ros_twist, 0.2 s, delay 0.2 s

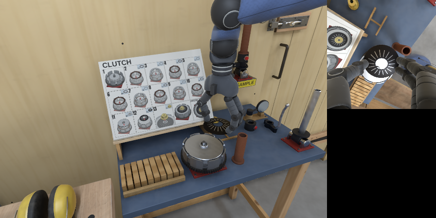R 859 -146 165, -2 -2 -100, -94 -34 2, 74, tips 0 -47 176, 15 50 178, -15 50 178. Base. Camera 438 233 535, 80 -33 -50, -41 -91 -6

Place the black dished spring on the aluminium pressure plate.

twist: {linear: {x: -0.009, y: 0.058, z: -0.061}, angular: {x: 0.00, y: 0.00, z: 0.00}}
gripper: {position: 0.059}
thumb: {thumb_x: 0.000, thumb_y: 0.000, thumb_z: 0.000}
index: {index_x: 0.000, index_y: 0.000, index_z: 0.000}
middle: {middle_x: 0.000, middle_y: 0.000, middle_z: 0.000}
cmd_vel: {linear: {x: 0.000, y: 0.000}, angular: {z: 0.00}}
